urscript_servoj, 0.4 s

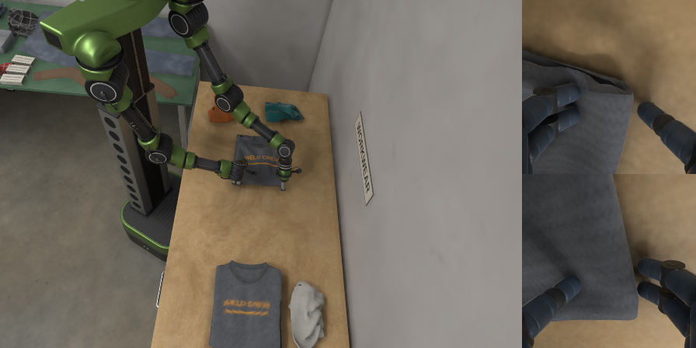R joints -30 14 61 52 -71 89, 433 108 826, -9 15 -98, 25 -95 -17, 49, tips 0 -34 146, 12 33 147, -12 33 147. L joints 1 27 46 29 -57 112, 622 205 826, -8 15 -98, 57 -80 -17, 50, tips 0 34 145, 12 -33 147, -12 -33 147. Torso joints 773. Base. Camera 935 -848 2432, -21 53 -82, 86 50 10
servoj([-0.5291, 0.2493, 1.0563, 0.9112, -1.2306, 1.5613]) # right
rq_move(155) # right
set_thumb([0.000, -0.034, 0.146]) # right
set_index([0.012, 0.033, 0.147]) # right
set_middle([-0.012, 0.033, 0.147]) # right
servoj([0.0109, 0.4640, 0.8083, 0.4983, -0.9967, 1.9515]) # left
rq_move(154) # left
set_thumb([0.000, 0.034, 0.145]) # left
set_index([0.012, -0.033, 0.147]) # left
set_middle([-0.012, -0.033, 0.147]) # left
set_torso([0.773])
set_base([0.000, 0.000, 0.0000])

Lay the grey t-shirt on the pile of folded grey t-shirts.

servoj([-0.5309, 0.2531, 1.0436, 0.9142, -1.2228, 1.5556]) # right
rq_move(163) # right
set_thumb([0.000, -0.031, 0.146]) # right
set_index([0.012, 0.030, 0.147]) # right
set_middle([-0.012, 0.029, 0.147]) # right
servoj([0.0128, 0.4646, 0.7981, 0.5027, -0.9898, 1.9439]) # left
rq_move(162) # left
set_thumb([0.000, 0.031, 0.145]) # left
set_index([0.012, -0.030, 0.147]) # left
set_middle([-0.012, -0.030, 0.147]) # left
